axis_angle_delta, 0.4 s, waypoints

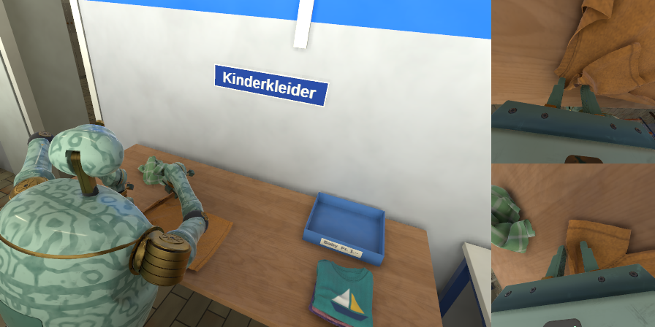R 609 152 827, 31 36 -88, -11 -91 -41, 28. L 337 194 830, -15 -18 -97, 3 -98 18, 31. Base. Camera -255 -582 1665, 79 34 -51, 43 -90 6

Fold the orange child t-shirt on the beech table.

right position: 0.2 1.1 0.7; rotation: -0.06 -0.74 -0.67 0.1
left position: 0.2 1.2 0.4; rotation: 0.96 0.12 0.26 0.1
